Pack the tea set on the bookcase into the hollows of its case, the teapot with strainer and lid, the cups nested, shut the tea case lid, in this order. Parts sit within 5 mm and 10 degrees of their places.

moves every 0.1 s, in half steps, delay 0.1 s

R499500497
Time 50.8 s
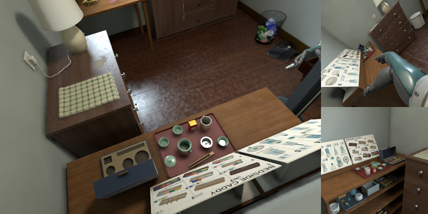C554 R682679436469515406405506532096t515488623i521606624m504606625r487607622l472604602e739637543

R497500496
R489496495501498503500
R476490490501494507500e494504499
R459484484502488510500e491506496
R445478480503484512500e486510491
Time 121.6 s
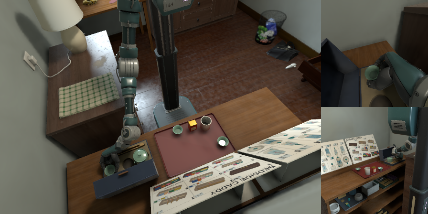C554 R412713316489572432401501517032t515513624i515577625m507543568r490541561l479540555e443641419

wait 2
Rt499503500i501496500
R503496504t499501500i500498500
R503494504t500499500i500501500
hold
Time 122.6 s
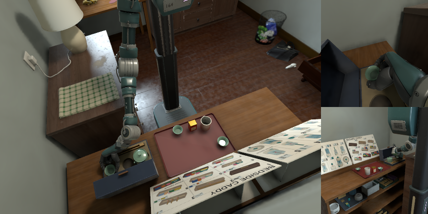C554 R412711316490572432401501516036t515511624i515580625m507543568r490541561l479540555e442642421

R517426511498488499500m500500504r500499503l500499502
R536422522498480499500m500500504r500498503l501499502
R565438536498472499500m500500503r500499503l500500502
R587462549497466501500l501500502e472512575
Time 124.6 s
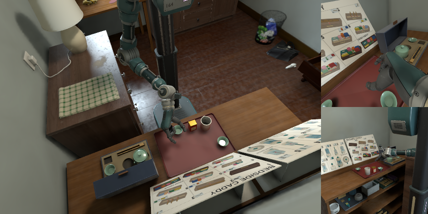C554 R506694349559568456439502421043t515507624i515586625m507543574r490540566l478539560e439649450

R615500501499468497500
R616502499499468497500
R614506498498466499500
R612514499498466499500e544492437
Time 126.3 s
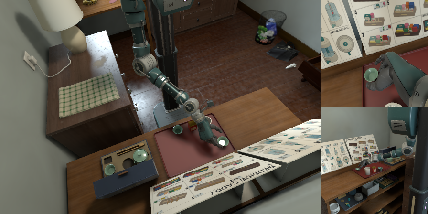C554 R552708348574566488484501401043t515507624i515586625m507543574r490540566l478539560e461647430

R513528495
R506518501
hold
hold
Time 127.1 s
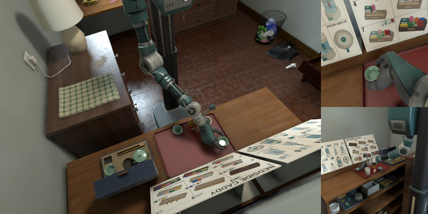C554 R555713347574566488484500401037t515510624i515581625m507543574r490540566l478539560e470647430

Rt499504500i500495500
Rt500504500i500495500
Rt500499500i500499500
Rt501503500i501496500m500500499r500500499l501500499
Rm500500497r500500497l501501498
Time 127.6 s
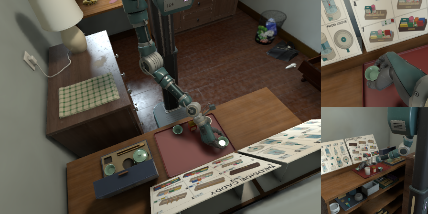C554 R555713347574566488484500401034t515511624i515577625m507543574r490540566l478539560e470647430

Rt501505500l501500497
Rt500506500i500496500m500500497r500500497
Rm500500497r500501498l500500498
Rr500501498
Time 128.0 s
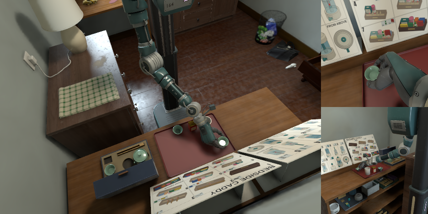C554 R555713347574566488484500401033t515513625i515577626m507543570r490540563l479539557e470647430

R501494503l500501499
R502476501499502502500
R500450500499504502500e461500488
R499422502500506500500e448498484
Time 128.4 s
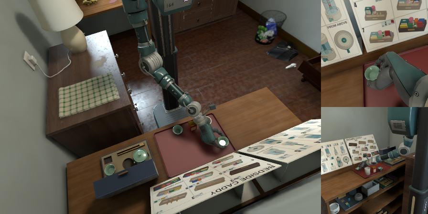C554 R555710347574566487483500402032t515513625i515577626m507543569r490541561l479540555e466647430

R496404505500506500500e444496486
R480400504500512500500e447498499
R454408502500518500500e447502512
R425430499498526499500e447506527
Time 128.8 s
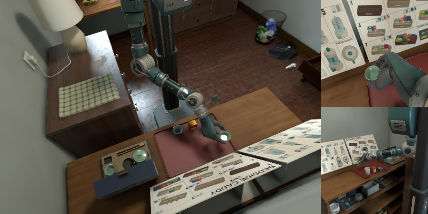C554 R551692347572567482476500403032t515513625i515577626m507543569r490541561l479540555e455647430

R406454496498530499500
R395476496498532499500
R392486494500532500500e457504543
R391494496500532500500e456500541
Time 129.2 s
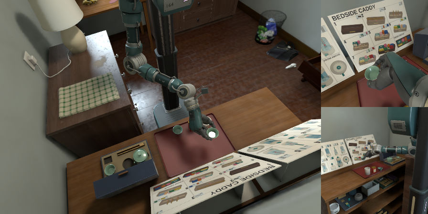C554 R532684345567566468457500410032t515513625i515577626m507543569r490541561l479540555e445648438

R390496493500532500500e461498539
R390500493498532499500e466498539
R393498492497532501500e469498536
R393498492499532502500e472498531
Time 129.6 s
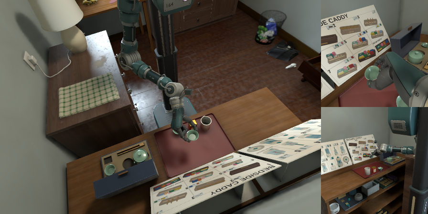C554 R511683343560566455440501420032t515513625i515577626m507543569r490541561l479540555e439648444

R393498488500532500500e476496526
R393498486500532500500e479496521
R394498484500532500500e481496515
R393498481499532502500e484496510
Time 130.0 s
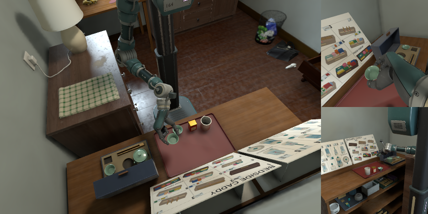C554 R486683340547567442422501438032t515513625i515577626m507543569r490541561l479540555e433647450

R393498481499534502500e487494505
R395498478500534500500e490496497
R396496476500532500500e493496492
R396496472500532500500e495498487
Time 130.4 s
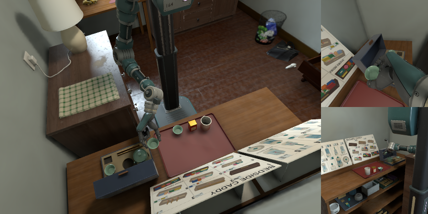C554 R463683334532567433410501457032t515513625i515577626m507543569r490541561l479540555e430646450

R397498470499534502500e499496479
R398498468499534502500e501496471
R398498468499534502500e501496467
R398500468500532500500e502496463
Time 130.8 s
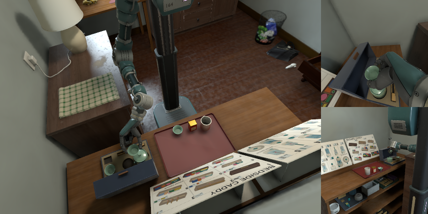C554 R441683327516567427402500479032t515513625i515577626m507543569r490541561l479540555e430646445

R398508468500534500500e506494456
R401522470500534500500e511492450
R409536471499534502500t501504499e518492444
R431558477499528502500e525492443
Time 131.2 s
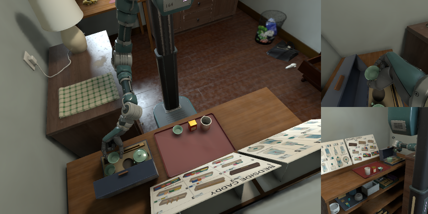C554 R420687320499567426400501502032t515513625i515577626m507543569r490541561l479540555e432644436

R456574485500522500500
R480570495500514500500
R495552502500508500500
R502528505
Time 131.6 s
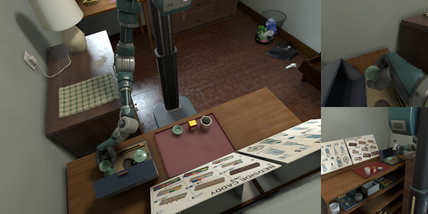C554 R411699317488567426401500516032t515513624i515577626m507543569r490541561l479540555e437643428

R503510504
hold
hold
R501498503
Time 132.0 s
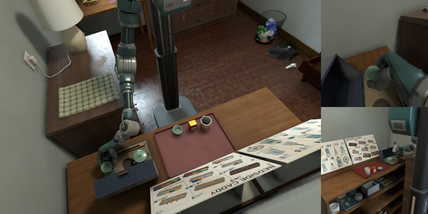C554 R411703317488567427401500517032t515513624i515577626m507543569r490541561l479540555e439643426

R502502501
R502506501
R503510499
R502510501498500499500
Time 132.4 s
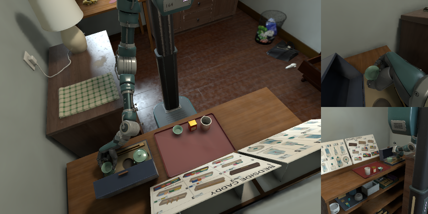C554 R411704317488567427401500517032t515513624i515577626m507543569r490541561l479540555e439643426

R504510500
R504510502
R502508501
R501510503
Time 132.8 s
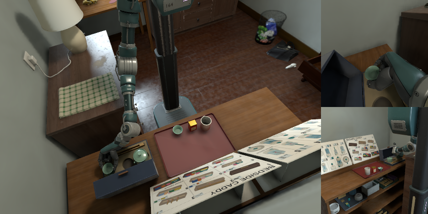C554 R412706316488566426401501517032t515513624i515577626m507543569r490541561l479540555e440643424

R501510503
R501510503
R502508501
R501510503
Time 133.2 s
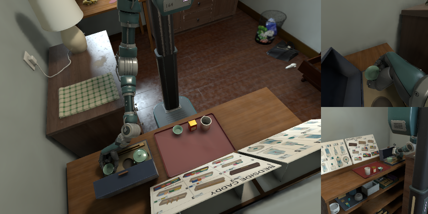C554 R412709316488566426401501517032t515513624i515577626m507543569r490541561l479540555e441642423

R501510503
R501510503
R503506504
R503502504
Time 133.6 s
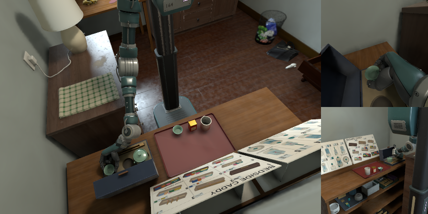C554 R412711316488566426401501517032t515513624i515577626m507543569r490541561l479540555e442642421

R501500503
hold
hold
Rt500502500i500497499
R501496503t500501500i500499500
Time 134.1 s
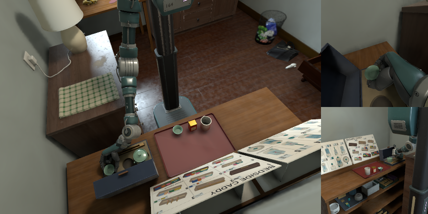C554 R412712316488566426401501517032t515513624i515577626m507543569r490541561l479540555e442641421

Rt500499500i500501500
R501494503t500498500i500502500
Rt500497500i500502500
R501490503t500497500i500503500
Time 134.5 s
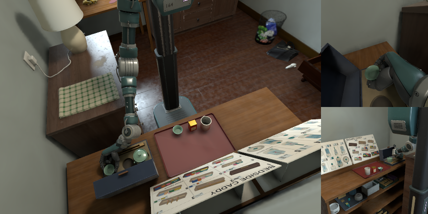C554 R412711316488566426401501517034t515512624i515578626m507543569r490541561l479540555e442642421

R501472503500498500500t500494500i500508500m500500502r500500502l500500501
R504452506500496500500t500496500m500500504l500500502
R524440525499486502500t500498500m500500504r500500502
R545442544501478503500i500501500m500500503r500500502l500500502e461518585
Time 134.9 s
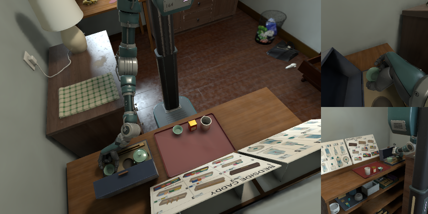C554 R412705317489567426401501515043t515507624i515586626m507543571r490541563l478540557e439644428

R566460566502472501500r500500502e461516594
R578478573502470501500m500500501r500500502e467510591
R585494577502468501500l500500501
R586498575502468501500
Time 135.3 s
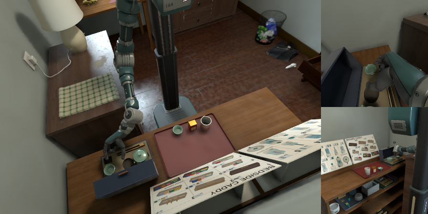C554 R426698330503568426400500496043t515507624i515586626m507543573r490541565l478540558e432646447

R586500575502468501500
R589500572502468501500l501499501e479494566
R591500569502468501500e480492555
R593500565503468499500e483490548
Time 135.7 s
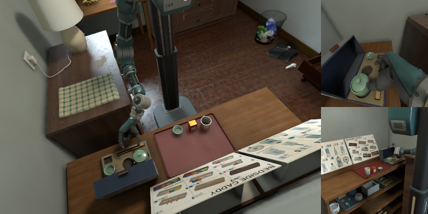C554 R444698345519569430404499474043t515507624i515586626m507543574r490541566l479539559e429646461

R595500562503468499500e489492541
R597500556502468501500e493494532
R600500551502468501500e496496522
R602500547503466499500e499498515
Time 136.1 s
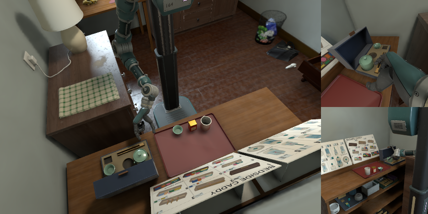C554 R464698357533570437412500453043t515507624i515586626m507543574r490541566l479539560e428645468

R603504544503466499500e500500509
R602508543502466501500e504502502
R594518539502468501500e506502496
R584528534502468501500
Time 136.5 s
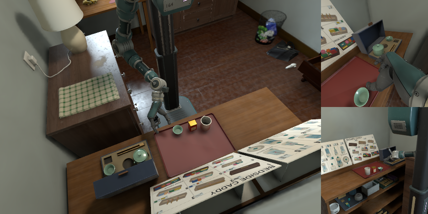C554 R482699365545571446423500436043t515507624i515586626m507543574r490541566l479539560e428645469

R557538524503476499500
R530540512503484499500
R509528504
hold
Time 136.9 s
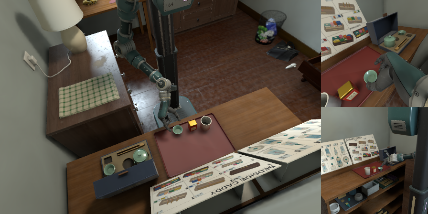C554 R495706370554572456435501424043t515507624i515586626m507543574r490541566l479539560e430646468

hold
hold
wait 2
R501500498
hold
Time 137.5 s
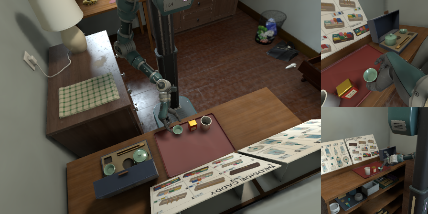C554 R495707370554572456436502423043t515507624i515586626m507543574r490541566l479539560e431646468

hold
hold
R509514495499500502500
R514526489
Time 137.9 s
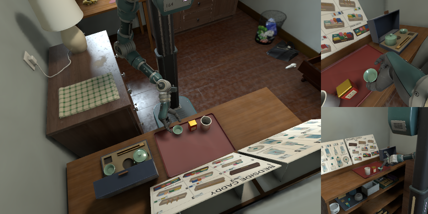C554 R495707370554572456436502423043t515507624i515586626m507543574r490541566l479539560e431646468

R514534489499500502500
R510530494
R505518498
hold
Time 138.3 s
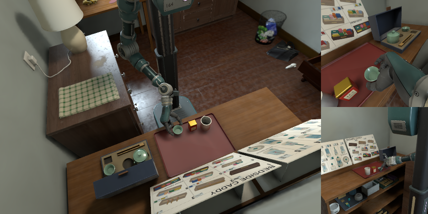C554 R498713368554572456436501423043t515507624i515586626m507543574r490541566l479539560e436648466

hold
hold
Rt500506501i500496500
R502500501
Rt500505500i500496500
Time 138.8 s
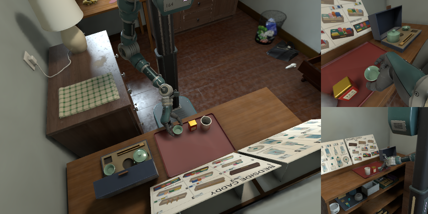C554 R497714368554572456436501423039t515510624i515584626m507543574r490541566l479539560e436648466

Rt500503500i500495500
Ri500495500
Rt500503500i500495500
Rt500501500i500498500
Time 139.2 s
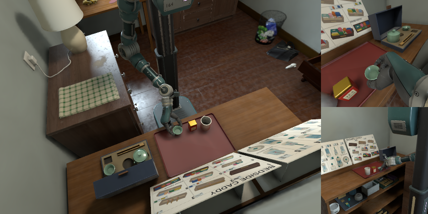C554 R497714368554572456436501423033t515513625i515580626m507543574r490541566l479539560e436648465

Rt500504500i501496500m500500499r500500498l500500498
Rm500500497r500500497
Rt500505499i500495499l500500497
Rt500505499m500500497r500500497
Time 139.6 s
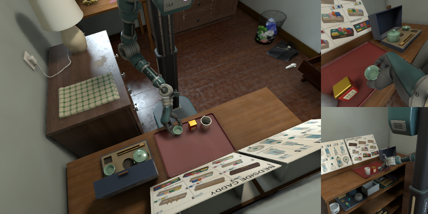C554 R497714368554572456436501423032t515513625i515578626m507543571r490541563l479539557e436648465

Rm500500498l500501498
Ri501496500m500501498
R501488503e488498497
R501466503e481494498
R496440500500504500500e474492503
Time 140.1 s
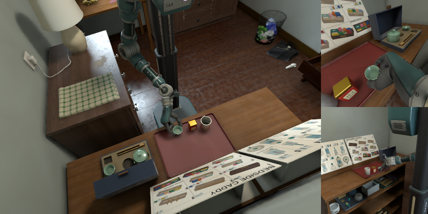C554 R498712368554572456436500423032t515514624i515578625m507544569r490541561l478540556e435648465

R485420499500508500500e471490508
R461424494499514502500e468488511
R430444488499520502500e465484512
R407468486500526500500e464482514
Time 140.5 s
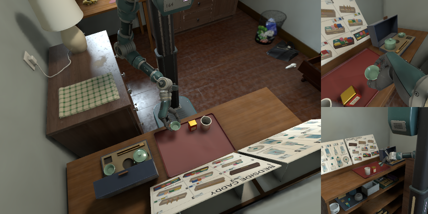C554 R494699367551572453432500427032t515514624i515578625m507544569r490541561l478540556e430646467

R397482483498526499500e467482513
R396490481498526499500e471486510
R398496477500526500500e476488504
R400498472500526500500e480490495
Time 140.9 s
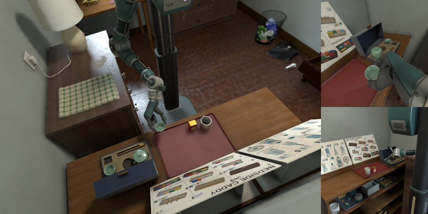C554 R470695362541572444419501442032t515514624i515578625m507544569r490541561l478540556e422642469

R401500465499526502500t501505500l500500499e484492488
R404500455499526502500e489498477
R408498446499526502500e494502466
R412496439500526500500e499504457
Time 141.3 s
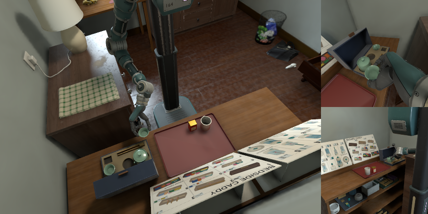C554 R450695354530572437410500457032t515514624i515578625m507544569r490541561l478540555e420641465

R416498435500526500500e503504448
R421498428500524500500e507504439
R428498425499524502500e512504430
R429498421499524502500e515504423
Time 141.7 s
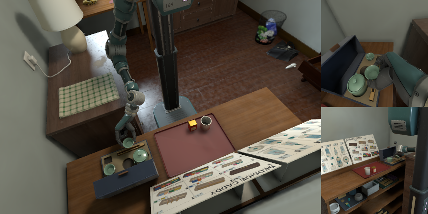C554 R432695340519572433404501473032t515514624i515579625m507544569r490541561l478540555e421642453

R430500419500524500500e520502418
R433504423500524500500e525498417
R437510429500524500500e530494415
R451520445499520502500e531492424
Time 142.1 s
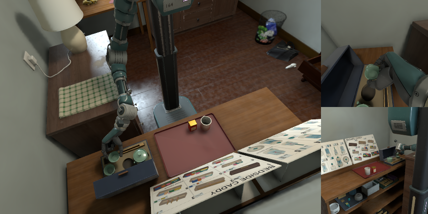C554 R418696323507572431401501490032t515514624i515579625m507544569r490541561l478540555e426642437

R470528465501514503500
R488526488502510501500
R498512499
hold
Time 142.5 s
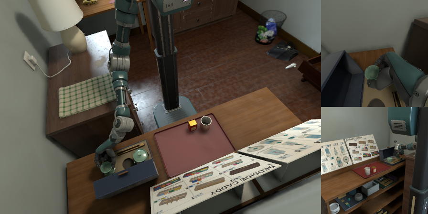C554 R412701316501573431400500499032t515514624i515579625m507544569r490541561l478540555e431641429

hold
hold
hold
hold
R501502503
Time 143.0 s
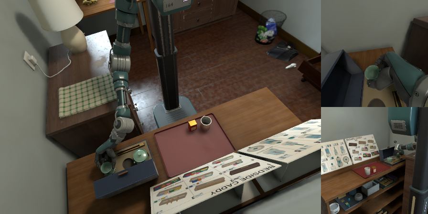C554 R412701316500573431400500500032t515514624i515579625m507544569r490541561l478540555e431641429

R501508503498500499500
R501510503
R501510503
R501510503
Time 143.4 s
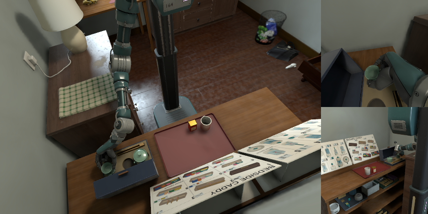C554 R412704316501572431400500500032t515514624i515579625m507544569r490541561l478540555e431641428

R501510503
R501510503
R501508503
R503508504
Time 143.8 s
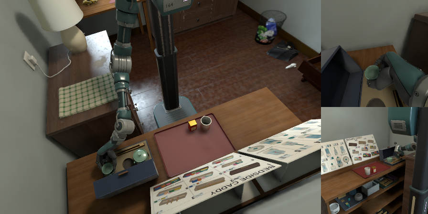C554 R412706316501572431400500500032t515514624i515579625m507544569r490541561l478540555e432641427

R501510503
R501510503
R501510503
R503510504
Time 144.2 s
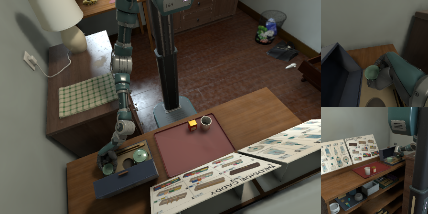C554 R411708316501572431400500500032t515514624i515579625m507544569r490541561l478540555e433641426

hold
R501500503
R499498502501500498500
hold
